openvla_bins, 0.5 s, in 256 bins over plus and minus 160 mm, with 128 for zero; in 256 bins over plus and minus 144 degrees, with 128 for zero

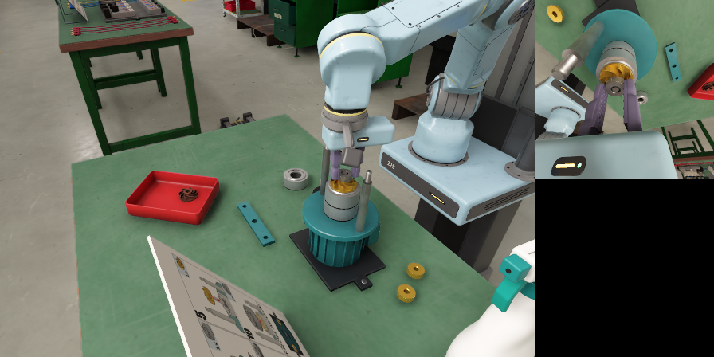R 118 -12 604, 3 81 59, -99 12 -12, 23. Camera 1364, -2 -81 -58

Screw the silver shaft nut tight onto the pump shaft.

130 123 134 129 169 157 1
